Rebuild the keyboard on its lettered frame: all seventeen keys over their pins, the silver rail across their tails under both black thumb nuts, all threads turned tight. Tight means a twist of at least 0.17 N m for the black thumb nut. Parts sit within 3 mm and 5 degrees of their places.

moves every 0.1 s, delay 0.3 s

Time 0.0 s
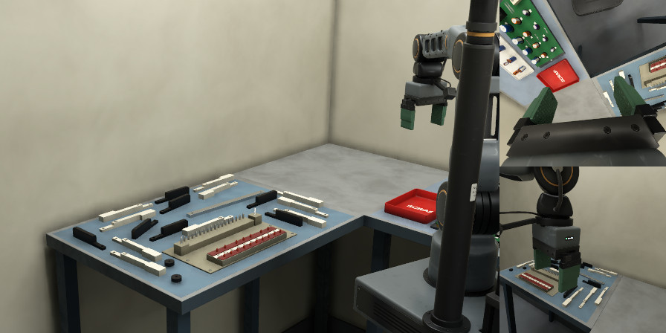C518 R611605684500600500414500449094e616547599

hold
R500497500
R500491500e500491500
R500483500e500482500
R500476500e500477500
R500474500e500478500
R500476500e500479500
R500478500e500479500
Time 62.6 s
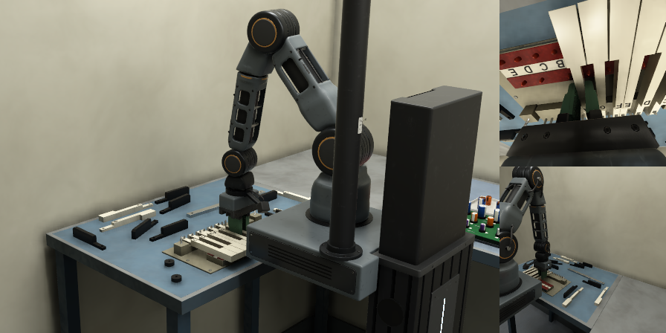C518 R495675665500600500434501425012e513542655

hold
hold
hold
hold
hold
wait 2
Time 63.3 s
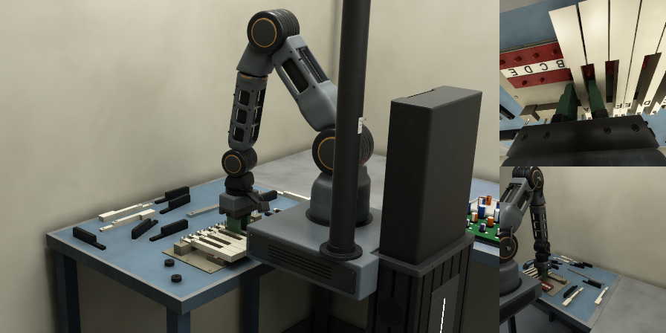C518 R495675665500600500434501425022e513543655

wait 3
R499490501500499500500
R496480502500497500500
R487475506500492500500
R476477512500486500509
R462485518500478500500
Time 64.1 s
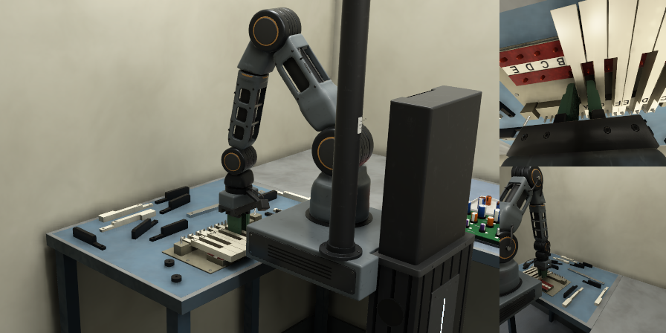C518 R494672666500600500434501425017e514542654

R453495522500473500500
R447500524500469500500
R443500525500467500500
R443499524500467500500
R443500523500468500500
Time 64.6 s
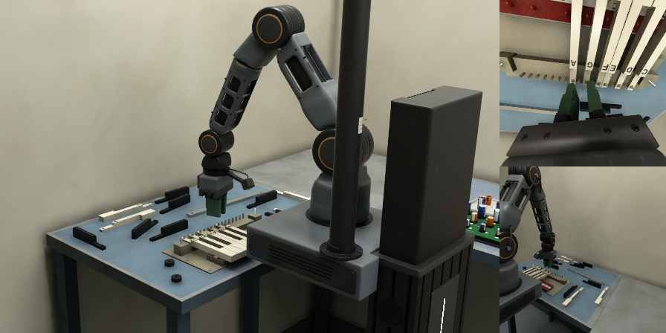C518 R477664673500600500465500406022e515540653

R442500523500467501500
R442500522500467501500
R442499521500467501500
R443501520500468501500
R447509518501470501500
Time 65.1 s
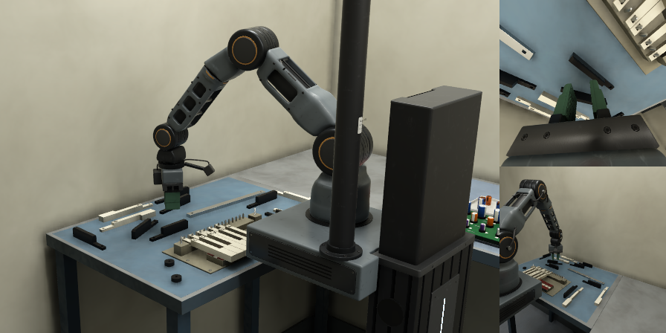C518 R446664685501600500524500403026e502553658

R454519514501475501500
R467523510500482501500
R480522506500489501500
R491514503501495501500
hold
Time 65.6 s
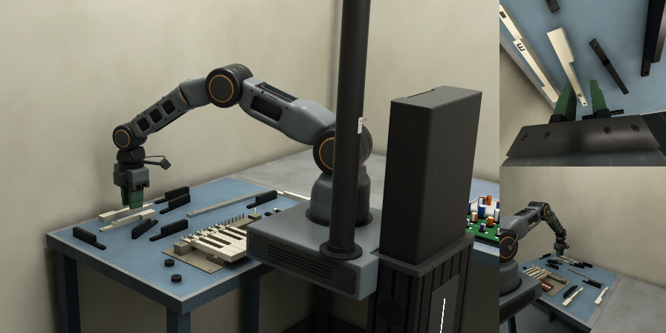C518 R419669694500600500569500428026e488576663

R499500501500500500500
hold
hold
R499509500
R499517500
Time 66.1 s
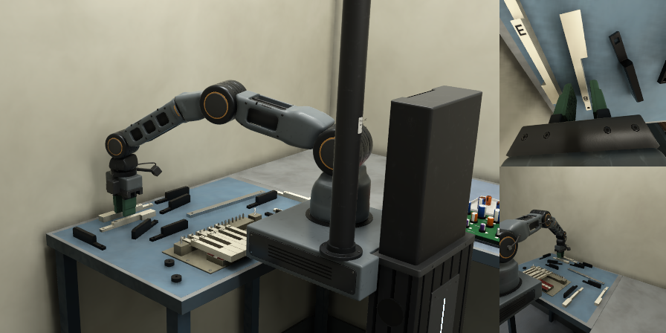C518 R415674695500600500574500433026e485587664

R499518500
R500510500
R501504500
hold
hold
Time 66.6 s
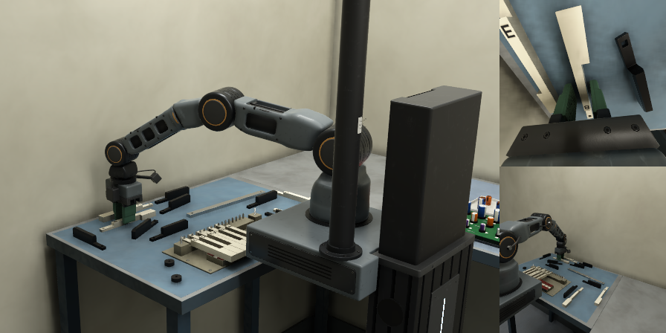C518 R415680695500600500574500433026e484591664

R500500500500499500474
hold
R500500500500500500500
hold
hold
hold
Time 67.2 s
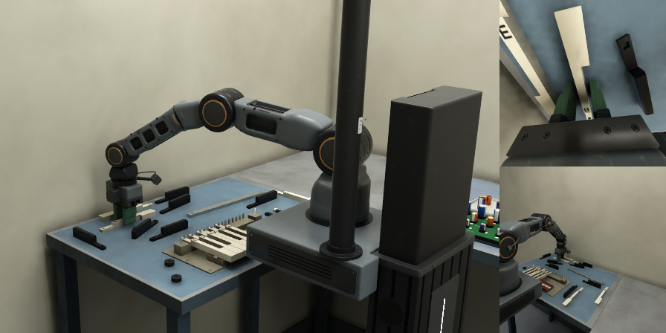C518 R415681695500600500575500434026e484592664

hold
hold
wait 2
R506489499500503500500
R514478498500507500500
R527468496500514500500
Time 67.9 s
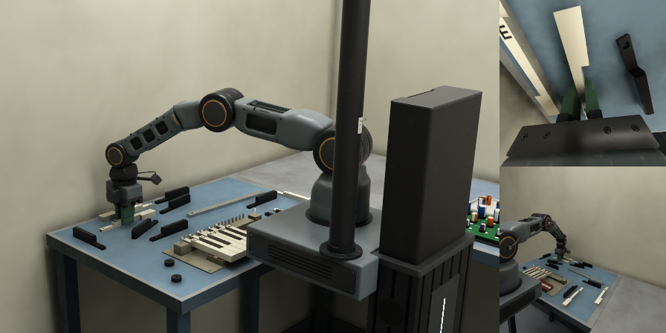C518 R415681695500600500575500433012e484592664

R540467494500520500500
R550477491500525500500
R557491489500529499500
R560499487499531499500
R559500486499531499500
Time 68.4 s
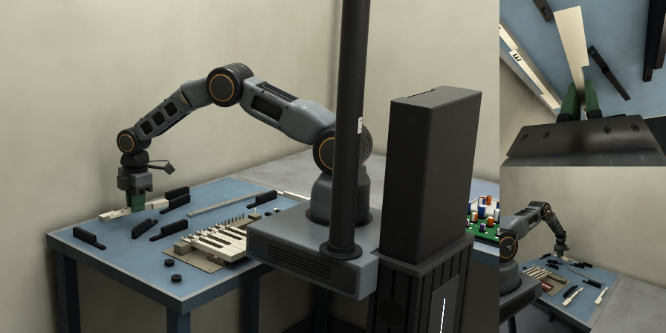C518 R425669693500600500561500421012e490573663

R559500484500531499500
R558501482500531499500
R557501481500531500500
R556501480500530500500
R555500478499530499500
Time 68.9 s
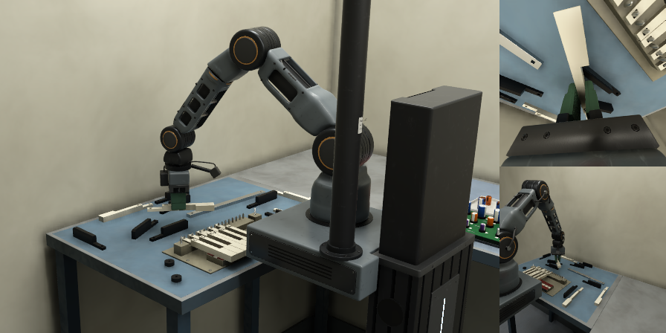C518 R456667687500600500511500401012e504552660

R554501477499530499500
R549503478500528499500
R541505481500524499500
R528506486499516500500
R517506491499510500500
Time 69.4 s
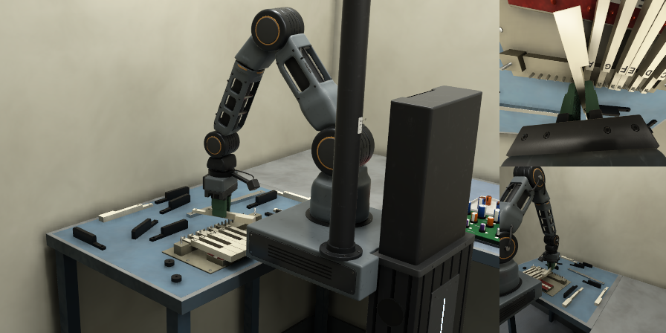C518 R485667677500600500457500410012e517541656

R508503496
hold
R500500500
hold
hold
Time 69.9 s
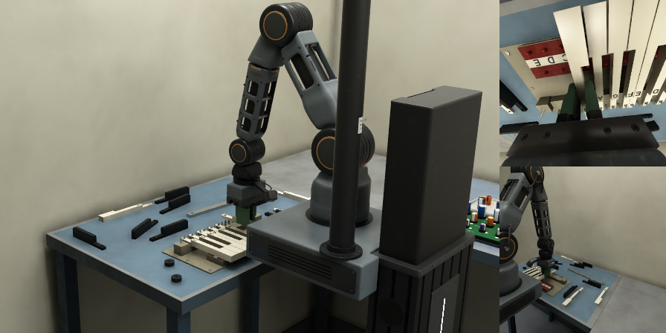C518 R499670670500600500434500425012e520539656

R500501500501500500500
R500502500
R500504500
R500504500
R500504500
R500504500
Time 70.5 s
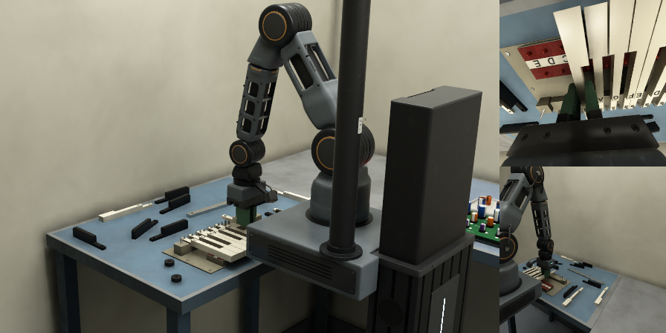C518 R499670670500600500434501425012e520539656

R500504500
R500504500500501500500
R500504500
R500505500
R500504500
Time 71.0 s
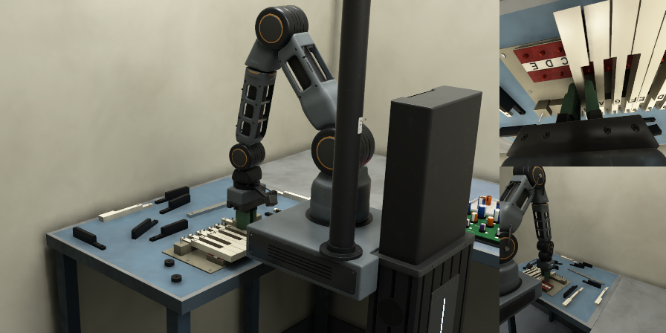C518 R499672670500600500434501425012e518540657

R500504500
hold
hold
hold
hold
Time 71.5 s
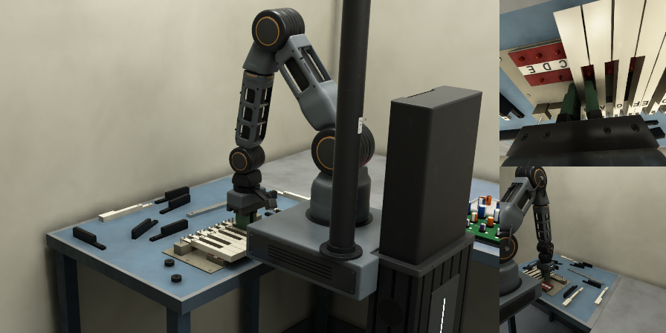C518 R499675670500600500434501425012e516542659

hold
hold
hold
hold
R500500500500500500510
R500500500500500500505
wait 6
R500492501
R500483504
R499479512
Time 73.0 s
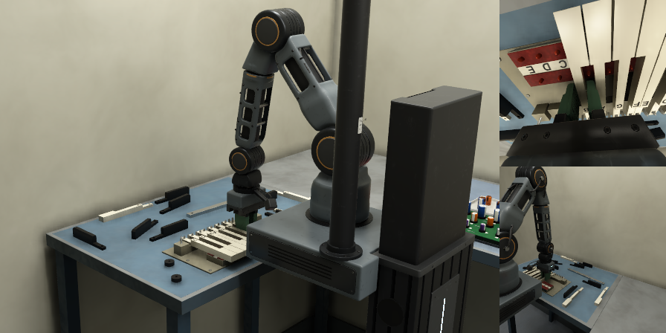C518 R499675670500600500434501425017e516542659

R499481521500500500509
R499489534
R501496543
R505500549
R509500552
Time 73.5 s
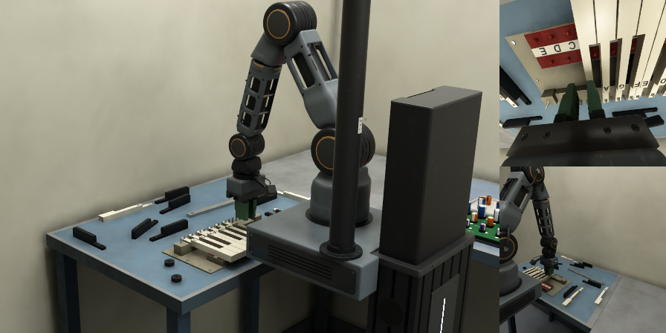C518 R499666677500600500434500425017e522538657

R513500553
R517500554
R521500554
R526499553
R531500552
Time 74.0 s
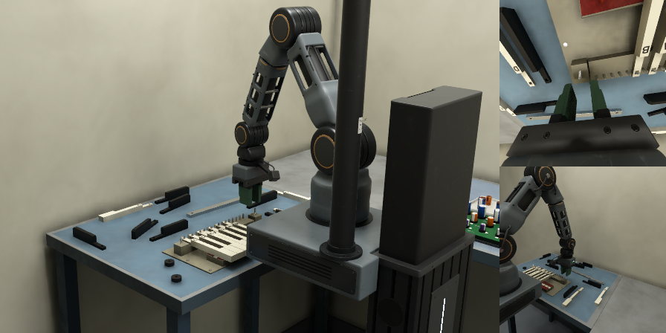C518 R502666703500600500434500425026e526542668

R535500550
R539500550
R543501548
R542508542
R538515534
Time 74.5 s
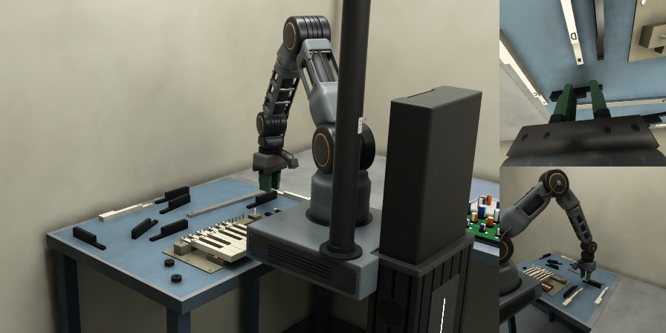C518 R517666731500600500434500425026e534548681

R529518524
R519518514
R508511506
R502504502
hold
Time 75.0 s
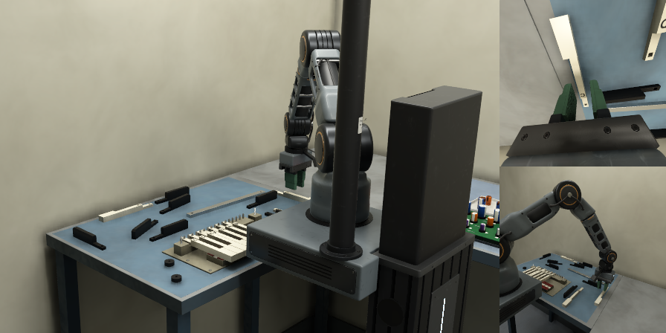C518 R536672749500600500434500425026e544558693

hold
R497503500
R494505501
R495508501
R498509501
R500508500
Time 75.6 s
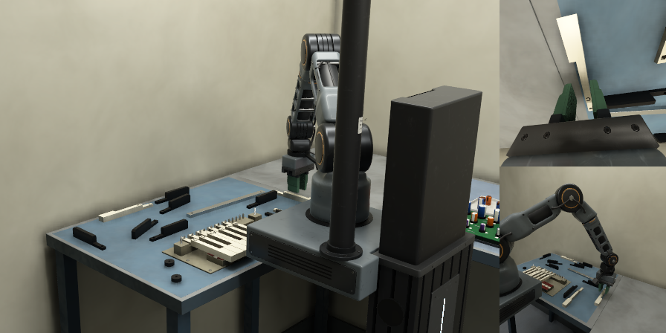C518 R536674750500600500434500425026e545560695

R500505500
hold
R500501500
R500500500500500500474
hold
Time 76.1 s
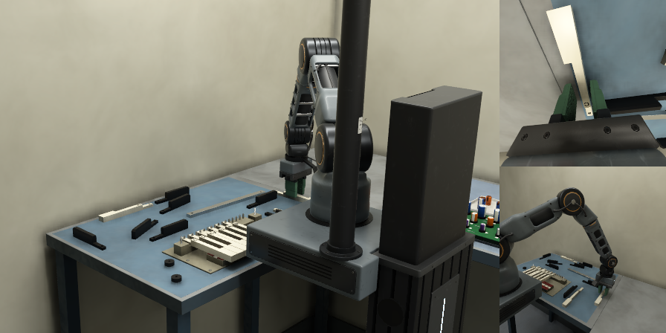C518 R535678751500600500434500425026e544563697

hold
hold
hold
hold
hold
hold
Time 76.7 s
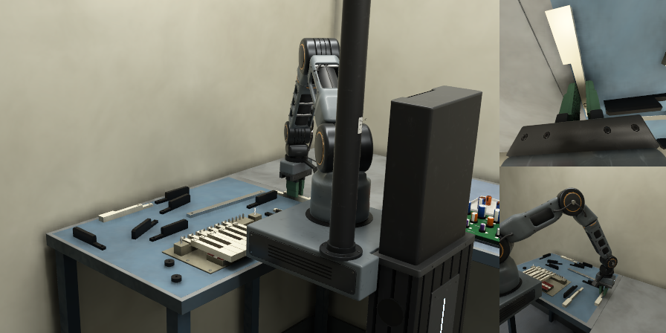C518 R535678751500600500434500425012e544563697

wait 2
R494487495
R487471489
R476454478
R467448468
R461460459
R459479452
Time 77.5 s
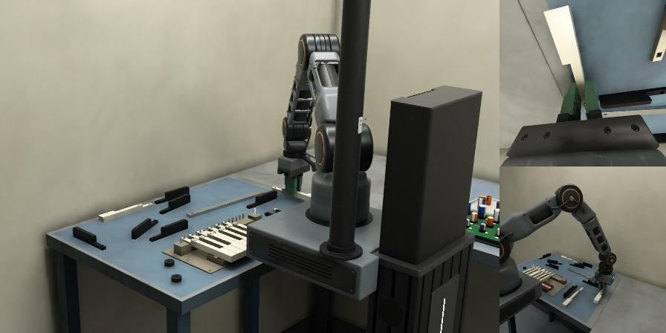C518 R533673749500600500434500425011e543558694

R461493448
R464499446
R469501445
R474501444
R480500444
